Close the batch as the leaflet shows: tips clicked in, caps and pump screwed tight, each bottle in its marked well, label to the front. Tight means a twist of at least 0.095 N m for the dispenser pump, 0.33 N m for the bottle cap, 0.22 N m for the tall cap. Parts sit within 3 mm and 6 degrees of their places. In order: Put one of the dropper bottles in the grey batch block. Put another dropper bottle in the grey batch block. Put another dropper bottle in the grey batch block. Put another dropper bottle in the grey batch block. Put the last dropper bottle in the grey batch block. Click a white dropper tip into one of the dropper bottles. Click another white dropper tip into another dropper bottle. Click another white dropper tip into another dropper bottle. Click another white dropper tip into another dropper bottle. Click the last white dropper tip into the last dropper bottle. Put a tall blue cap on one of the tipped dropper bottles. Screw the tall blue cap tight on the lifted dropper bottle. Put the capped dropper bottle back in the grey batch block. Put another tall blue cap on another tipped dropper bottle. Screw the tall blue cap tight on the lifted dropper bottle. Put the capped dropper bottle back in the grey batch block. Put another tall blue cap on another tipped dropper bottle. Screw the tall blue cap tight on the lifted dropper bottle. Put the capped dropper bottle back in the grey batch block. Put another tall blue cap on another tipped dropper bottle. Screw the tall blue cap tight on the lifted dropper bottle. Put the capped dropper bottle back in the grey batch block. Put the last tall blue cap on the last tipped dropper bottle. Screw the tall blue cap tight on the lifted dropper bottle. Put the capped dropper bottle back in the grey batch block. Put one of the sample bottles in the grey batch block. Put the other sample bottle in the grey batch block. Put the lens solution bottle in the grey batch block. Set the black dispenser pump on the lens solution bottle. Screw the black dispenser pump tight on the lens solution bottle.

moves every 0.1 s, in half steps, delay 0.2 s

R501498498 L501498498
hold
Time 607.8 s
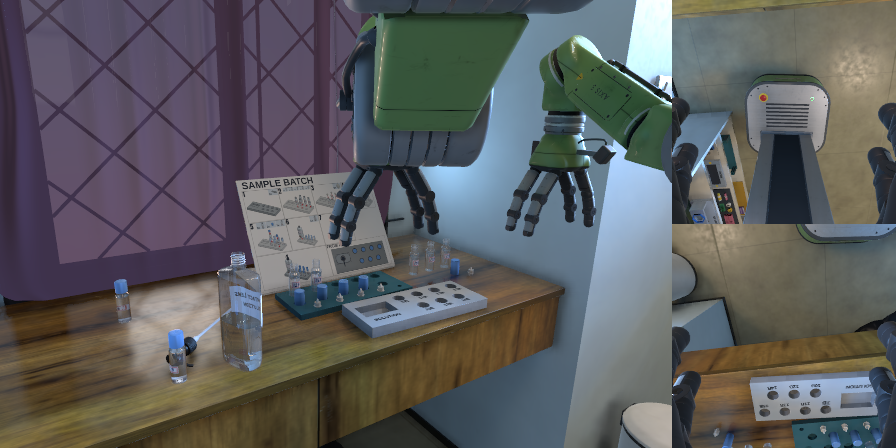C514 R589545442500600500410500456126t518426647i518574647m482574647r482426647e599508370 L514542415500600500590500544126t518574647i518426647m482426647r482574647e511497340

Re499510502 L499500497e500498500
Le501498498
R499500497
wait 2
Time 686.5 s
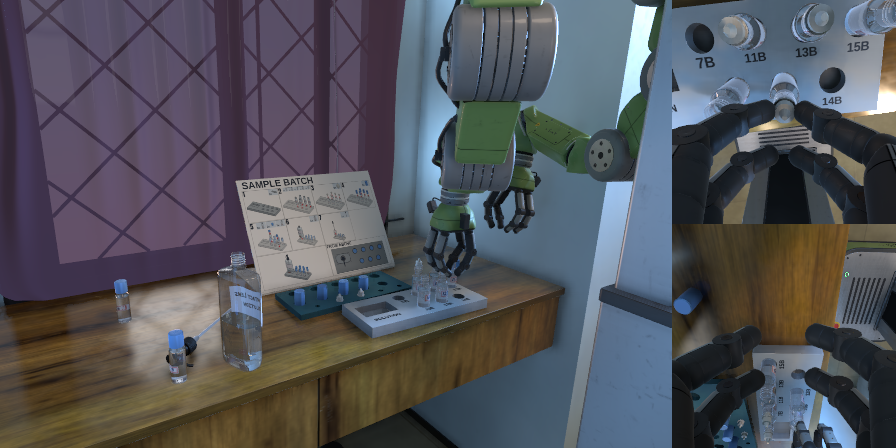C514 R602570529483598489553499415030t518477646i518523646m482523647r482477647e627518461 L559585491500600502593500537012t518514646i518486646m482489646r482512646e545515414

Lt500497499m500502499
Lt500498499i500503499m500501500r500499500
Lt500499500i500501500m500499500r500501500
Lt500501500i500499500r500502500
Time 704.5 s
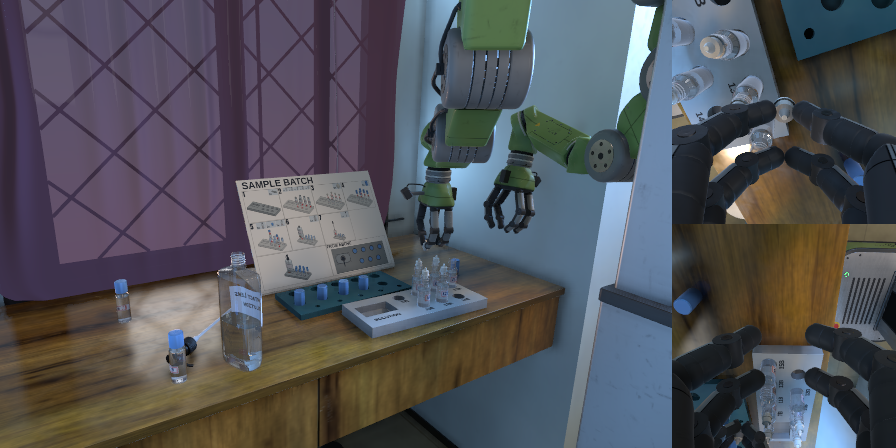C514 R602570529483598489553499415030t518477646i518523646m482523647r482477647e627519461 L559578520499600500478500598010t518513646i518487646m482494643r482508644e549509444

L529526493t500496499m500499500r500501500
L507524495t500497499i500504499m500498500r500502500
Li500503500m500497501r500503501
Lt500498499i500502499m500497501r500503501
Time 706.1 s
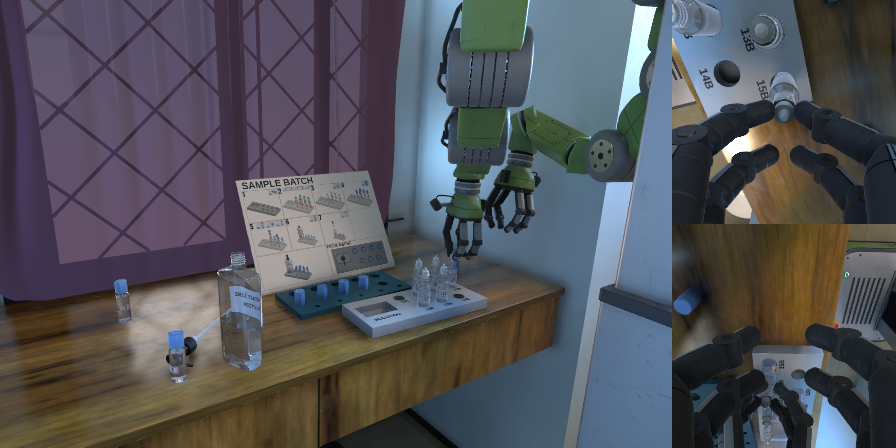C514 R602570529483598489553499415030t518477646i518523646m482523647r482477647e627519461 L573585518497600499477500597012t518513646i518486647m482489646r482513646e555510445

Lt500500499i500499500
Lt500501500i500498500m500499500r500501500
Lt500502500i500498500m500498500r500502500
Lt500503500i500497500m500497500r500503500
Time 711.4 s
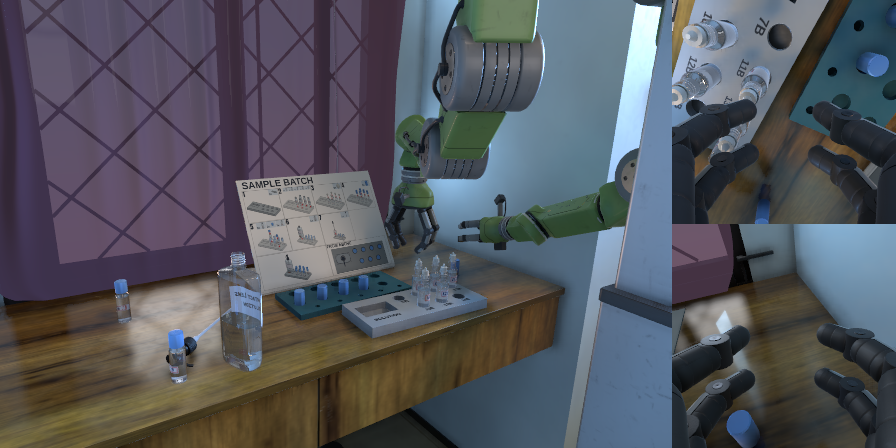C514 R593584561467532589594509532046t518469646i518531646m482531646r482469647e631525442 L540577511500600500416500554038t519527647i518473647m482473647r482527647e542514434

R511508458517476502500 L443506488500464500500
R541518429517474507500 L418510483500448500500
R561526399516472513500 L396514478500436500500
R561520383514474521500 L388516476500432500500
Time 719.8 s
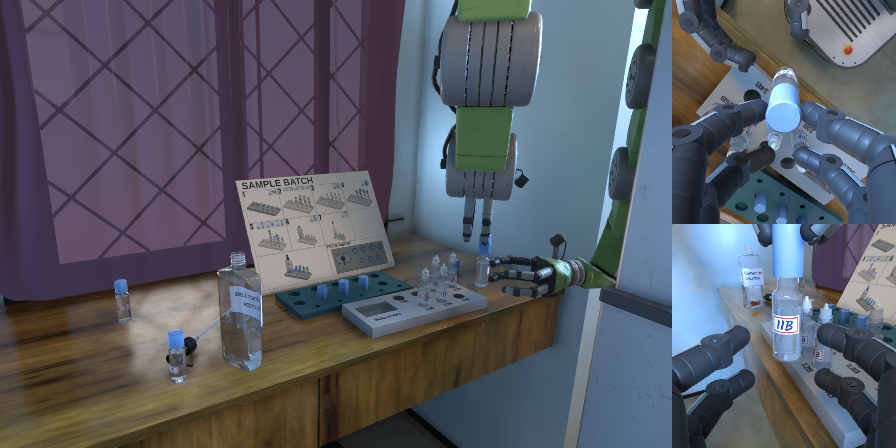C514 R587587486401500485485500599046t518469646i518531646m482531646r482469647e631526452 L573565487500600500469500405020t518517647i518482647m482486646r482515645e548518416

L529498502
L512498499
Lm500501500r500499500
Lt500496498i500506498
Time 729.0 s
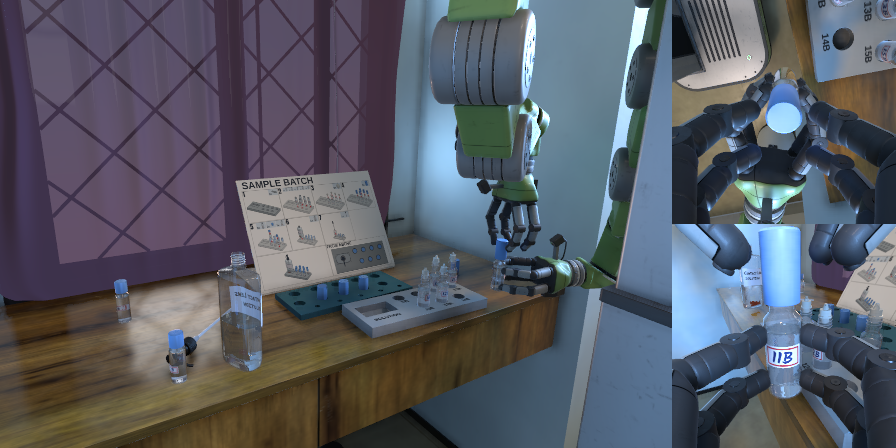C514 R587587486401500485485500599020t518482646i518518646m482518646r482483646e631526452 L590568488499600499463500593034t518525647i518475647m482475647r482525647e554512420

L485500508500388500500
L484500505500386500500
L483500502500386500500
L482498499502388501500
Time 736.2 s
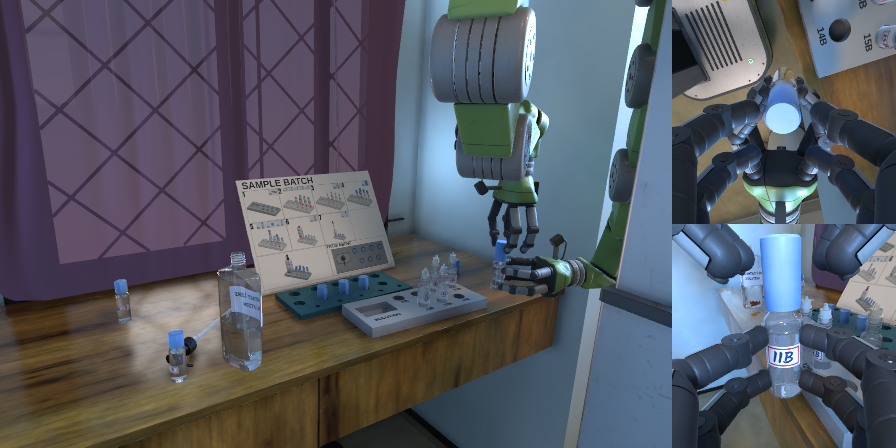C514 R587587486401500485485500599018t518484645i518517646m482517645r482484646e631527451 L590569487500600499475501597034t519525647i518475646m482475647r482525646e553512420

L484500509500386500500
L483498507500386500500
L483498502500388500500
L482500499500388500500
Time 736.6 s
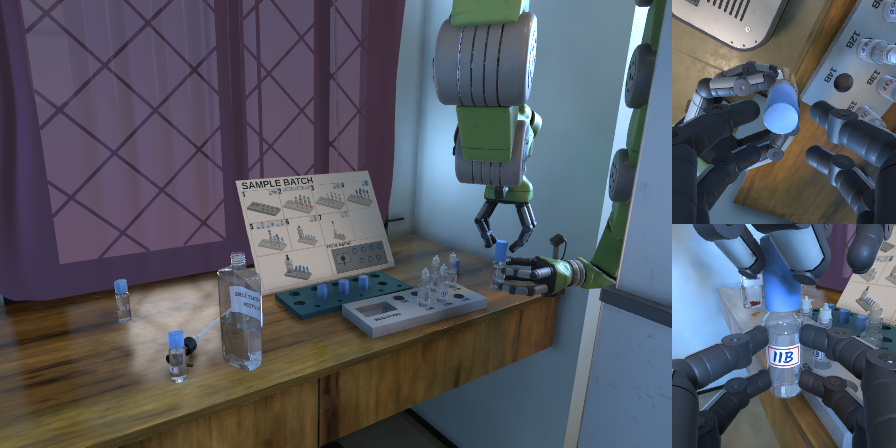C514 R587587486401500485485500599018t518484645i518517646m482517645r482484646e631527451 L587569490500600500412500547034t519525647i518475646m482475647r482525646e553514422

L481500497500388500500
L481500492500388500500
L483498489502388501500
L485498485500386500500
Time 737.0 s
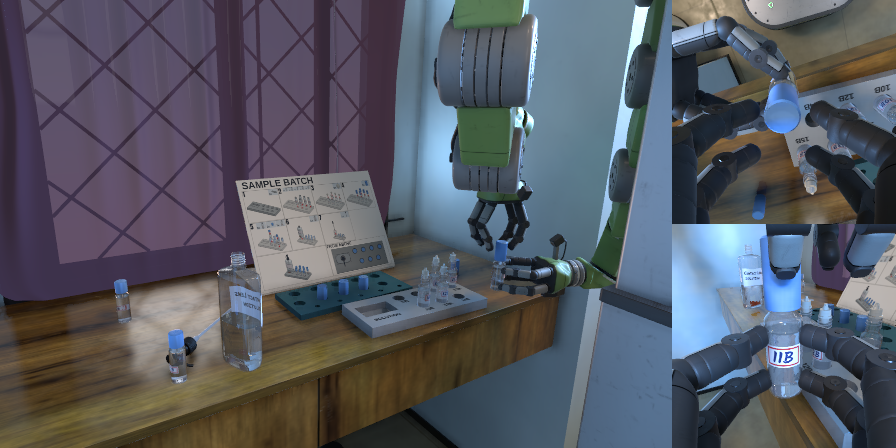C514 R587587486401500485485500599018t518484645i518517646m482517645r482484646e631527451 L584569490500600500405500469034t519525647i518475646m482475647r482525646e552517421

L489500483500388500500
L492500482500396500500
L495500488500432500500
hold
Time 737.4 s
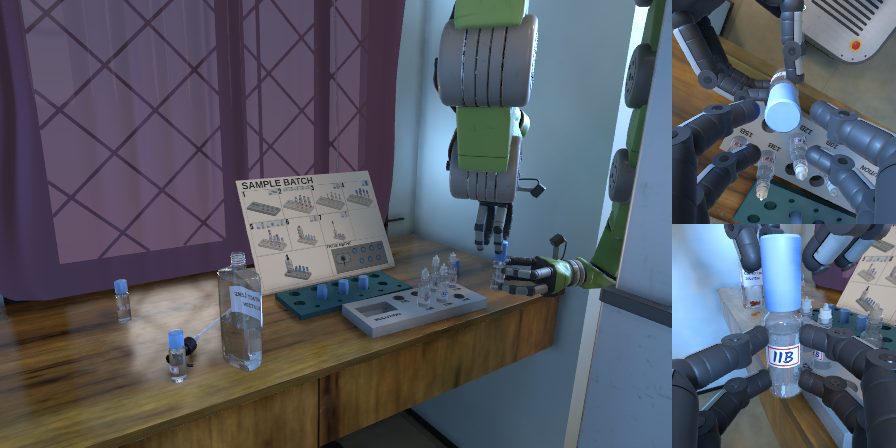C514 R587587486401500485485500599018t518484645i518517646m482517645r482484646e631527451 L581569488500600500457500410034t519525647i518475646m482475647r482525646e551520418

hold
hold
L501498498t500494500i500505500m500506500r500495500
L502496496t500488500i500511500m500511500r500489500
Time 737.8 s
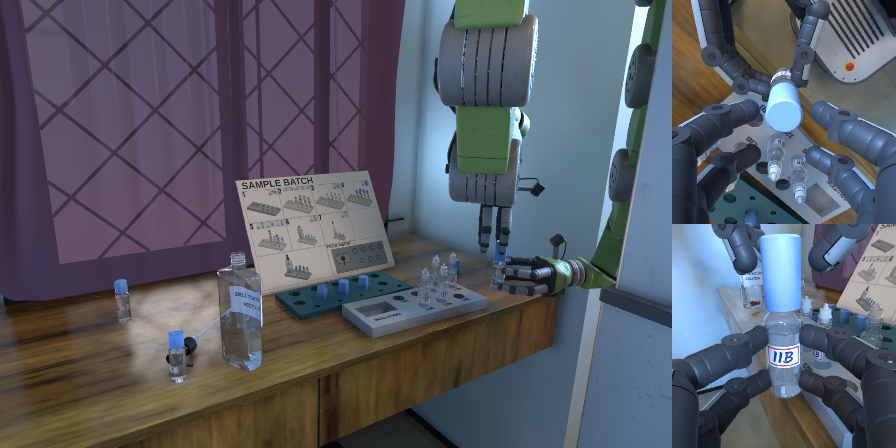C514 R587587486401500485485500599018t518484645i518517646m482517645r482484646e631527451 L581569487500600500476500403034t519525647i518475646m482475647r482525646e550521417

L502496496t500488500i500512500m500512500r500488500
L501498498500508500500t500495498i500508498m500508498r500493498
L503500506500546500500t500483491i500526487m500524488r500477488
L506500510500590500500t500469480i500544470m500539472r500461473
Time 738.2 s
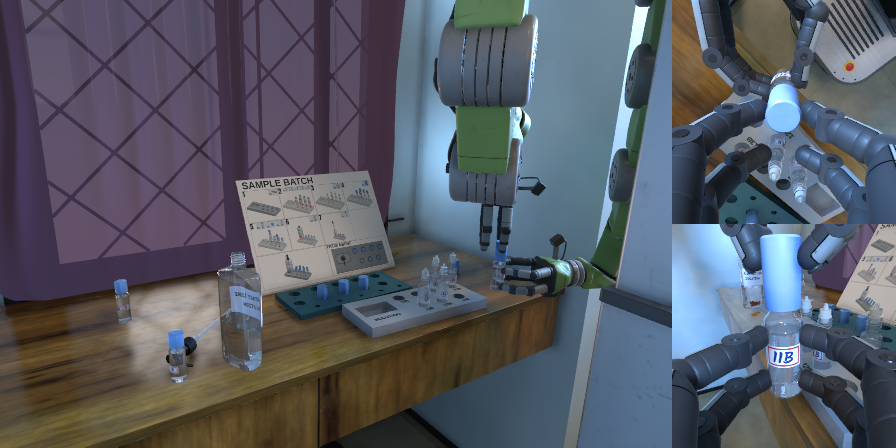C514 R587587486401500485485500599018t518484645i518517646m482517645r482484646e631527451 L581569487500600500476500403020t519517648i518481648m482485647r482515647e550520417

L509498512502614501500t500461473i500551459m500543463r500457464
L512498511502618501500t500462474i500550460m500537469r500463470
L517498507500618500500t499462475i500551459m500538469r500463470
L519498503500616500500
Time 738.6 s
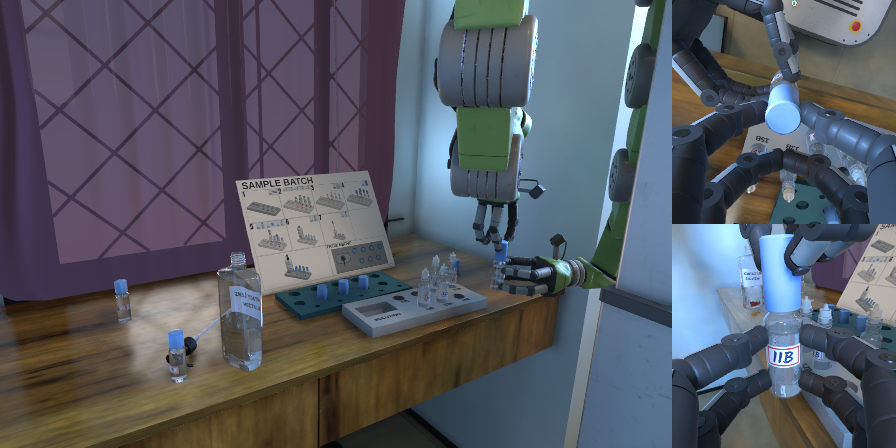C514 R587587486401500486486500599018t518484645i518517646m482517645r482484646e631527451 L582569489500600500423500437016t519515645i518483646m482495641r482504640e551519419

L519498499500616500500i500552459
L518498496500618500500
L515498492500618500500
L516498488501618498500
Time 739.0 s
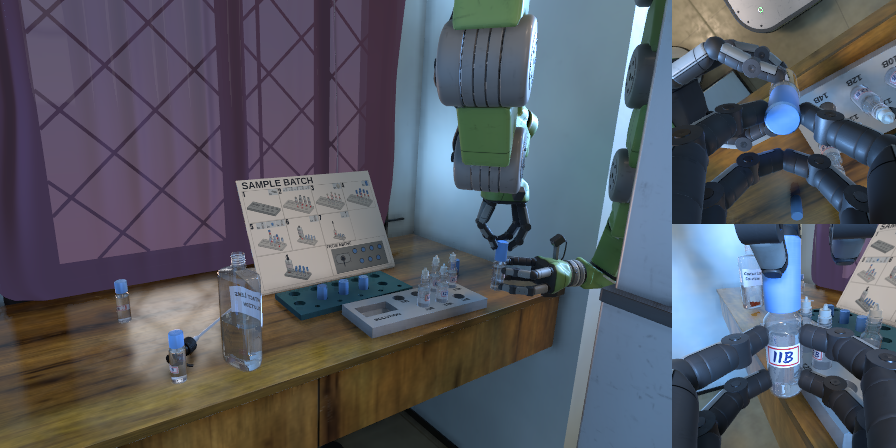C514 R588587486401499485485500599018t518484645i518517646m482517645r482484646e631527451 L586569490500600500401500516016t518515645i518483646m482496641r482505640e553517421

L513498484500618500500
L509498482500618500500
L506498480500618500500
L504498480500616500500
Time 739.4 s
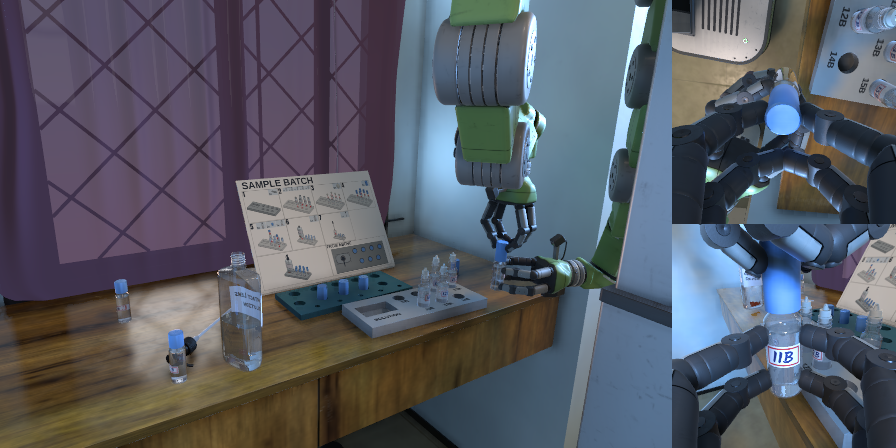C514 R588587486401500485485500599018t518483645i518517646m482517645r482484646e631527451 L589569488500600500447500585016t518515645i518483646m482496641r482505640e554515421

L500498479500616500500
L495498479500618500500
L490498481500618500500e491484484
Re498502499 L489498483500610500500e492482485
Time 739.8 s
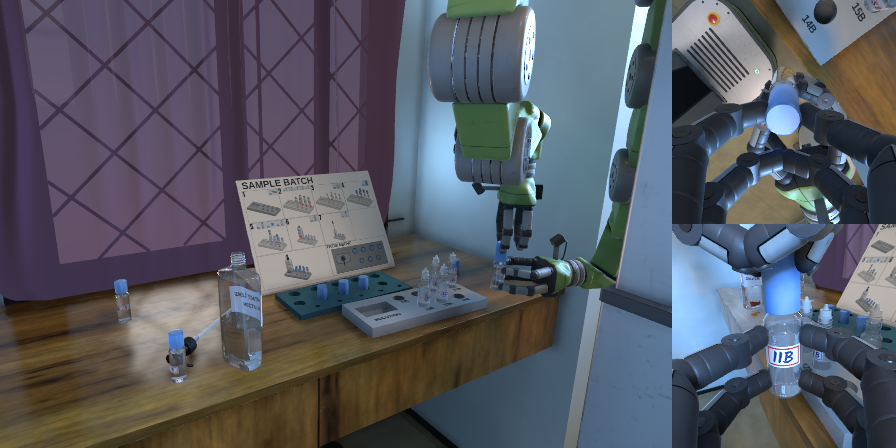C514 R588587486401500485485500599018t518483645i518517646m482517645r482484646e631527451 L590569485500600500529500596016t518515645i518483646m482496641r482505640e553513418

L492498489500570500500
R499500497500498500500m499457471r499545468 L496498495500528500500
hold
hold
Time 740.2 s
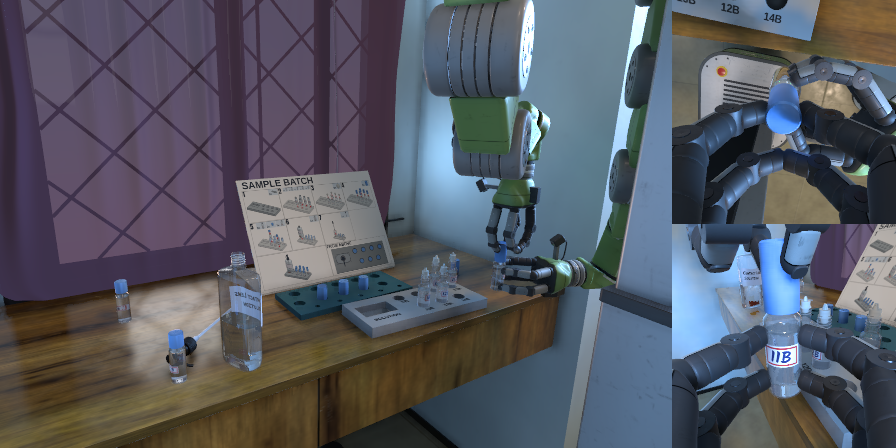C514 R587587486401500486486500599017t518483645i518517645m482517644r482483646e631527451 L588570482500600499579500561016t519515645i518483646m482496641r482505640e551511415

L496498495502534501500
L493498492502560501500
Ri499456470m499458472r499546467 L493498492500548500500
Ri499457471m499459473
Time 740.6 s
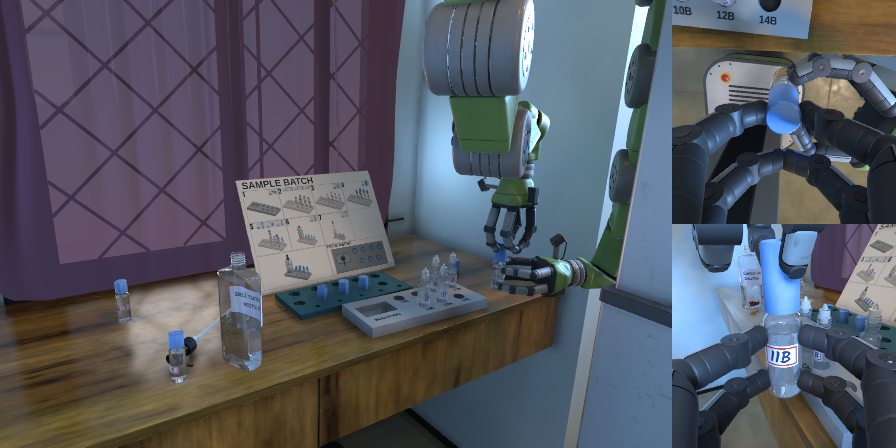C514 R587587486401500486486500599017t518483645i518516645m482516644r482483646e631527451 L588570482500600500587501549016t519515645i518483646m482496641r482505640e551510415

Rt500534480i499458473m499460475r499548465 L498498499501506498500
hold
hold
Ri499458474m499460476 L504498502500472500500t498463477i500551459m500537470r500464471
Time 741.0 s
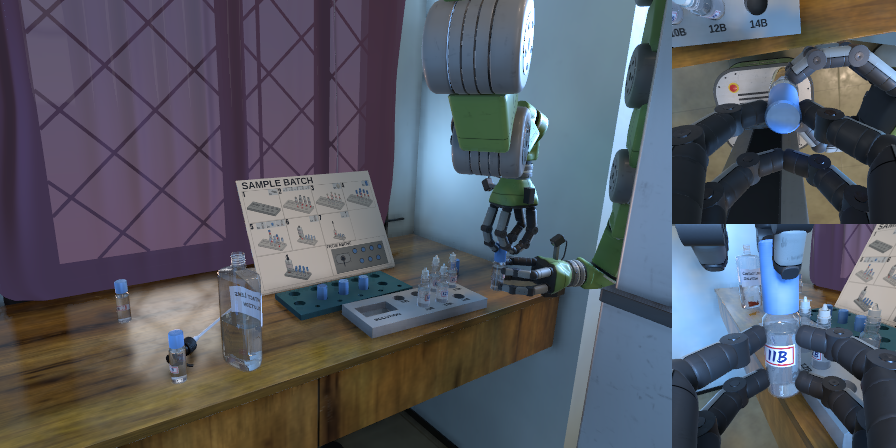C514 R587587486401500487487500599017t518482646i518515644m482515643r482482647e631527451 L587570481500600500593500537016t520515645i518483646m482496641r482505640e550510414

Rt500527486i500467482m500469484r500539476 L507498504500446500500t498464478i500550461m500536471r500465473
Rt500509497i500487496m500488496r500515495 L506498501502456501500t499465479i500549463m500535473r500466474
Rt500499500i500499500m500499500r500499500
Rt500498500i500500499m500500499r500498500 Lt500466480i500548465m500534475r500467476
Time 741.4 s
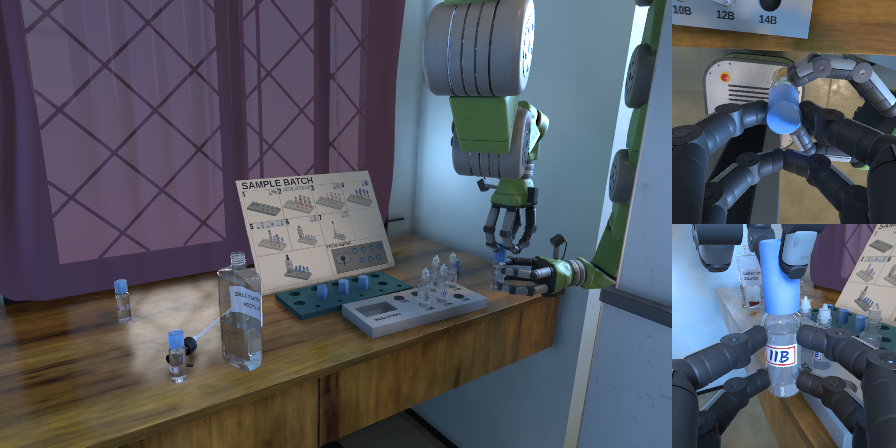C514 R587587486401500486486500599018t518482646i518516645m482516644r482482647e631527451 L588570482500600499581500558016t519515645i518483646m482496641r482505641e551510415

Rt500498500i500500499m500500499r500498500 Lt499467480m500533475
Rt500498499i500501499m500501499r500499499 Lt499467481i500547466r500468477
Rt500495500i500505500m500506500r500494499 Li500547467m500533476
Rt500492500i500511501m500512502r500490499
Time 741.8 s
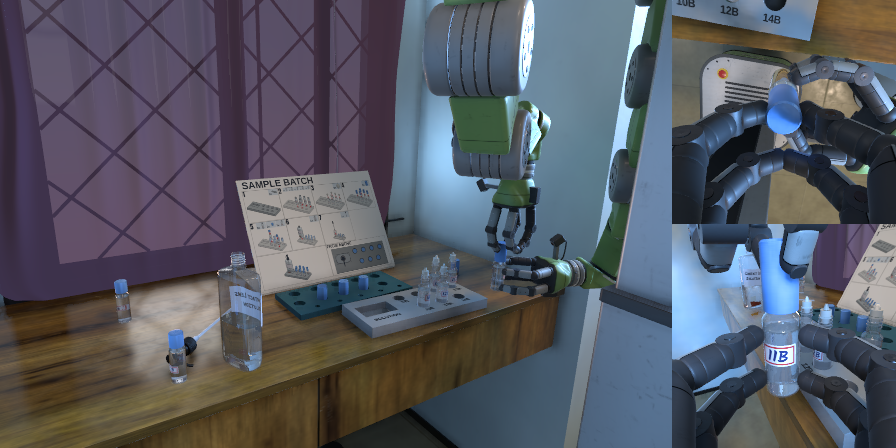C514 R587587486401500485485500599023t518479646i518518645m482517644r482479648e631527451 L588569482500600500580500560016t518515645i518483646m482496641r482505641e551511415

Rt500494501i500512502m500512503r500492500
Ri500507502m500507502r500496500 Lt501468482i500546468m500532477r500469478
Rm500502501
hold
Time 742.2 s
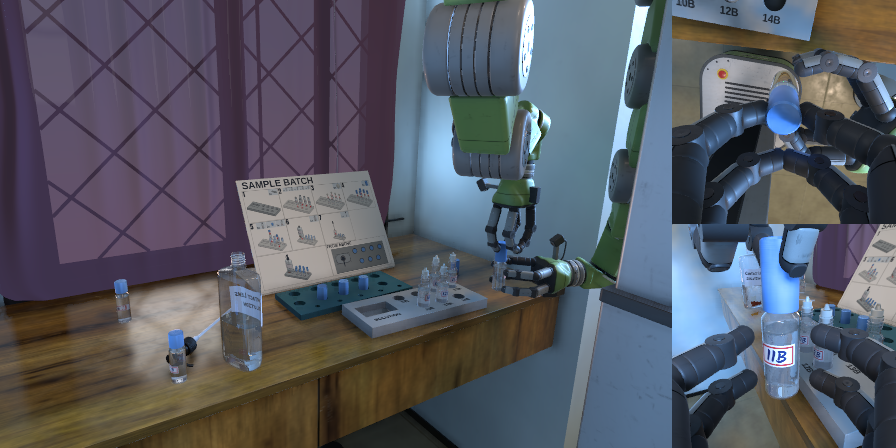C514 R587587486401500485485500599040t518472646i518528646m482528646r482471647e631527451 L588569482500600500580500560016t518515645i518483646m482496641r482505641e551511415

hold
hold
L480498496
L460498494
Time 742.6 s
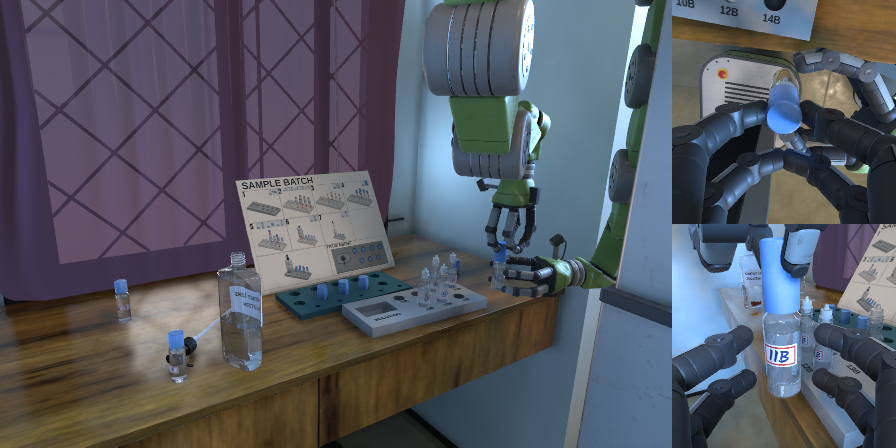C514 R587587486401500485485500599042t518471647i518529647m482529646r482471647e631527451 L588569482500600500580500560016t519515645i518483646m482496641r482505641e551511415

L446490496500508500500
L440476502500520500500
L434454517500534500500
L432434529499544502500t499469483m500531478r500470479
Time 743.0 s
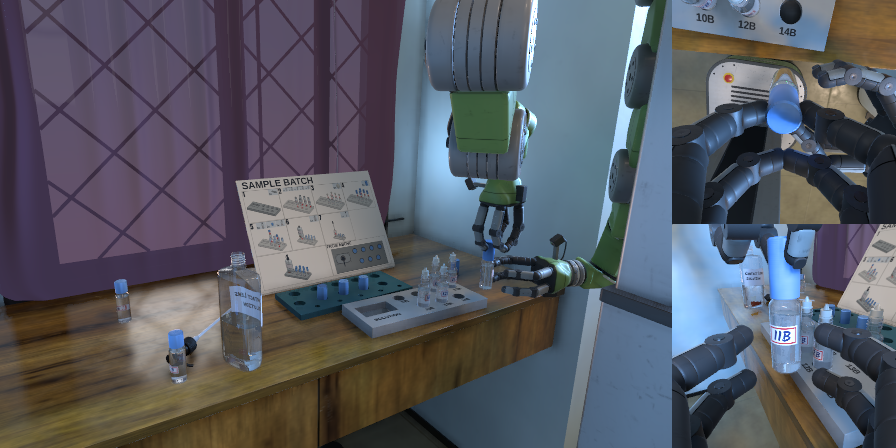C514 R587587486401500485485500599042t518471647i518529647m482529646r482471647e631527451 L580568481500600500582500557016t519515645i518483646m482496641r482505641e548511412

L427428538499550502500
L423438542499552502500
L415470548501552503500i500545469
L412504550501552503500
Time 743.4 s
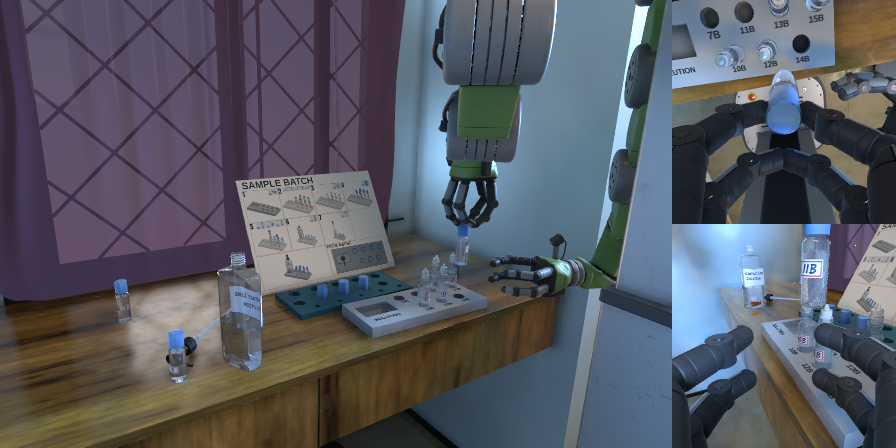C514 R587587486401500485485500599042t518471647i518529647m482529646r482471647e631527451 L565555488500600500596500528016t518515646i518483646m482496641r482505641e546505413

L417540544500552500500
L431566535500552500500
L456588522502552501500
L479594509504548502500
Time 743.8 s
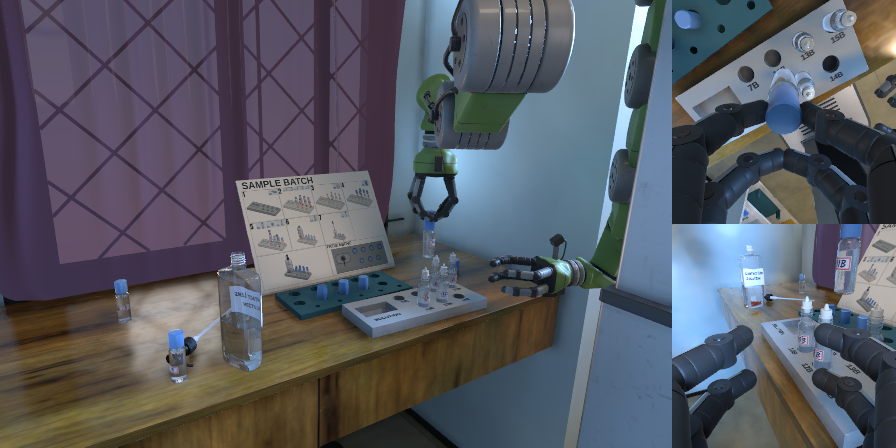C514 R587587486401500485485500599042t518471647i518529647m482529646r482471647e631527451 L548558498501600499600499491016t518515646i518483646m482496641r482505641e544501421

L495578502504532502500
L501554498502516501500
L504526497503506499500
L502510496
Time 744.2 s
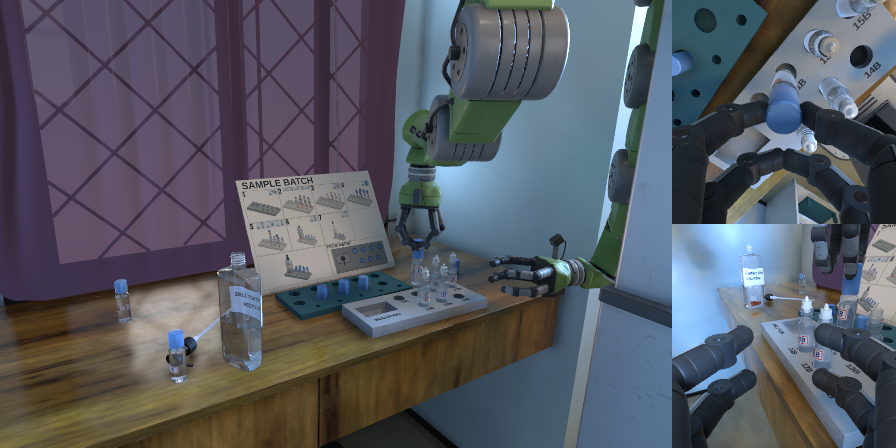C514 R587587486401500485485500599042t518471647i518529647m482529646r482471647e631527451 L543576500500600499593500463016t518515646i518483646m482496641r482505641e543506424

L499500497
hold
hold
Re492514485 L502512496503500499500e499518493
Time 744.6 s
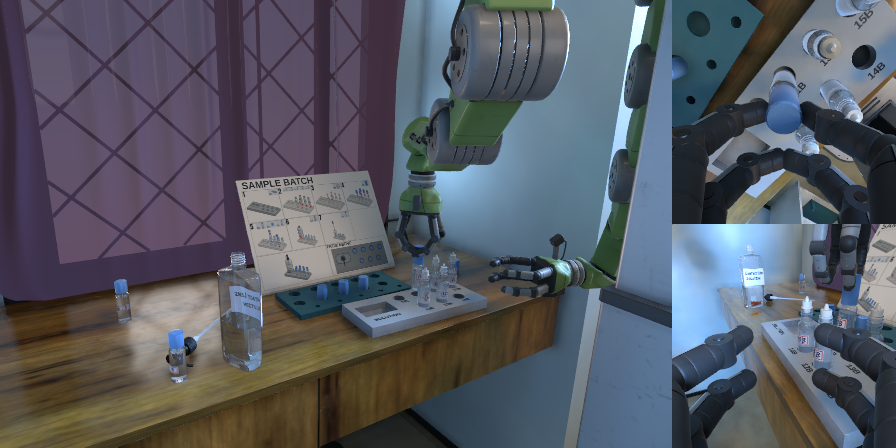C514 R587587486401500485485500599042t518471647i518529647m482529646r482471647e631527451 L543578500500600500592500462016t518515646i518483646m482496641r482505641e543507423

L503526495505500498500
L501534494
L501526498
L501518498
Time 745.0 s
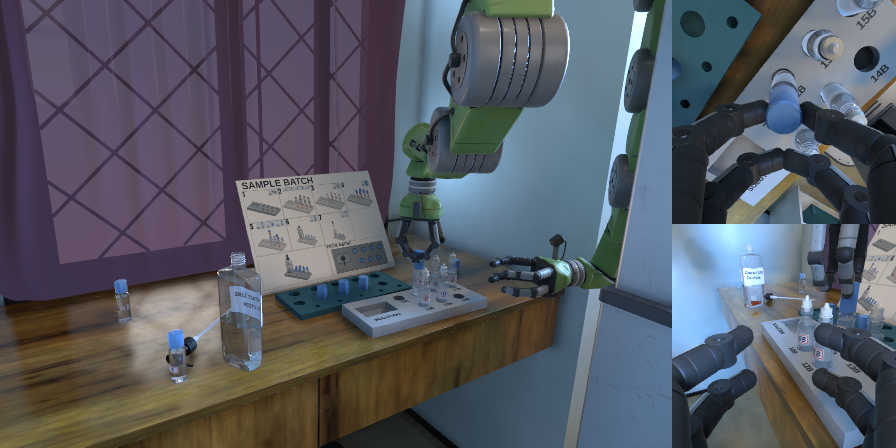C514 R587587486401500485485500599042t518471647i518529647m482529646r482471647e630529449 L544582500501600502593500462016t518515646i518483646m482496641r482505641e543510422

hold
L499500497
hold
Lt500476489i500536479m500524485r500476486
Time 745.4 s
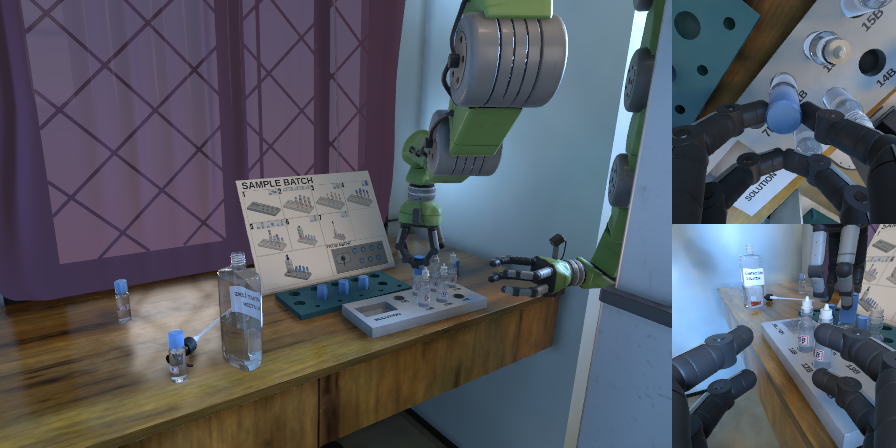C514 R587587486401500485485500599042t518471647i518529647m482529646r482471647e630529449 L544585500501600502593500462016t518515646i518483646m482496641r482505641e543511422

Lt500491497i500514495m500509496r500491496
Lt500501500i500500501m500500501r500500501
Li500499500m500499500r500501500
Lt500501499i500499499m500499499r500501499
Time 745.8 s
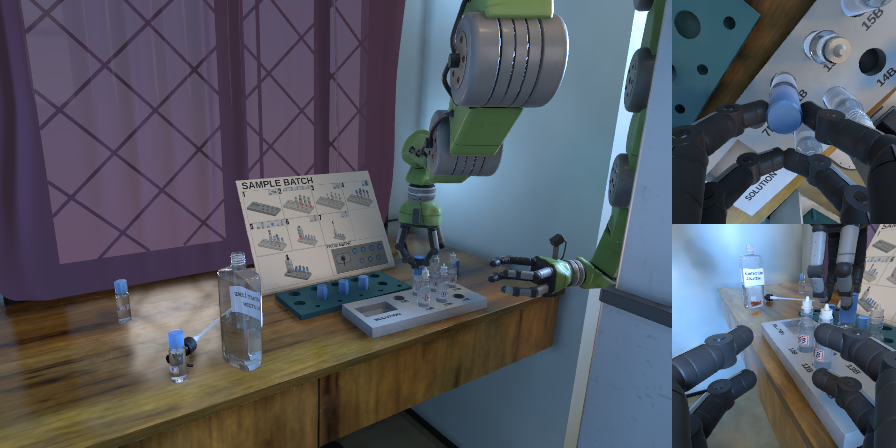C514 R587587486401500485485500599042t518471647i518529647m482529646r482471647e630529449 L544585500501600502592500462018t518517646i518483646m482495642r482506642e543511422

Lt500502499i500498499m500499499r500501499
Lt500505500i500495500m500492501r500508501
Lt500508501i500493501m500487503r500512503
Lt500506501i500495501m500486504r500514504
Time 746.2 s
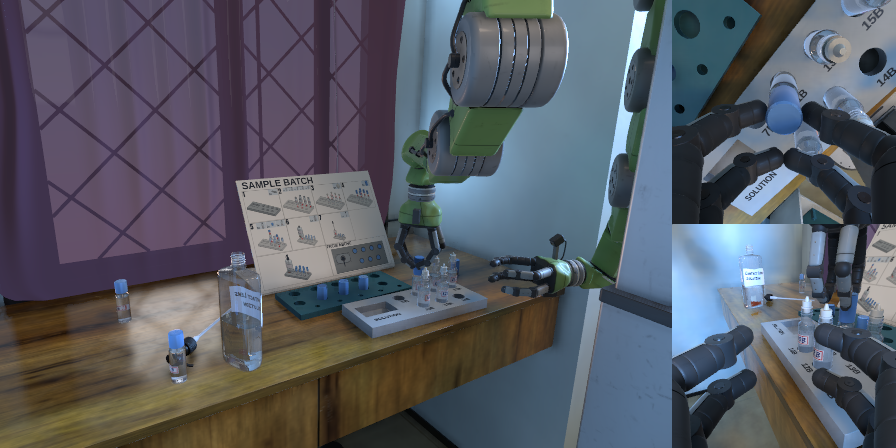C514 R587587486401500485485500599042t518471647i518529647m482529646r482471647e630529449 L544585500501600502592500462023t518519645i518480646m482492642r482508642e543511422

Lt500502500m500489502r500511503
Lm500493501r500507502
Lm500496501
Lt500500501
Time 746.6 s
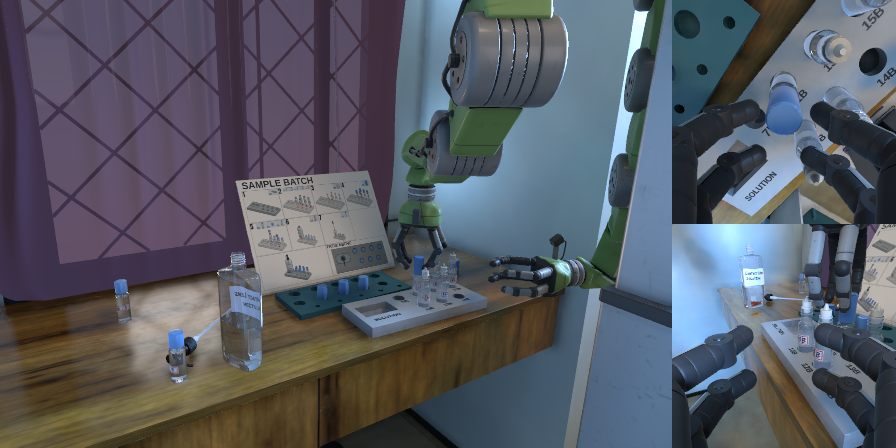C514 R587587486401500485485500599042t518471647i518529647m482529646r482471647e630529449 L544585500501600502592500462034t518525646i518475647m482478646r482522646e543511422

hold
L501496498t500502500i500498500m500498500r500503500
L501484498t500502500m500498500
L499468497
L492454498500490500500
L480452499500478500500
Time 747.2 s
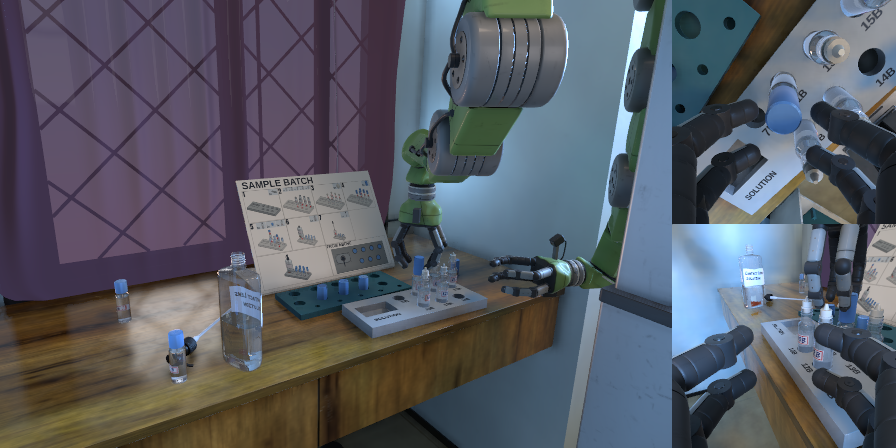C514 R587587486401500485485500599042t518471647i518529647m482529646r482471647e630529449 L544584500501600502592500462037t518526646i518474647m482474647r482526646e543511422

L454476498498462499500
L428506500498448499500
L407530500498436499500
L397538501499430502500
